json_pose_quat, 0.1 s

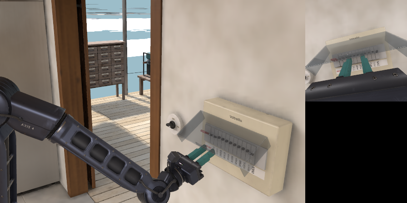R 743 -300 1380, 94 0 34, 0 -100 0, 27. Camera 71 -970 1841, 54 79 -30, 83 -56 1
{"arm": {"position": [0.743, -0.300, 1.380], "rotation": [0.000, -0.574, 0.001, -0.819], "gripper": 0.027}}

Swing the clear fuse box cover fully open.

{"arm": {"position": [0.740, -0.301, 1.431]}}
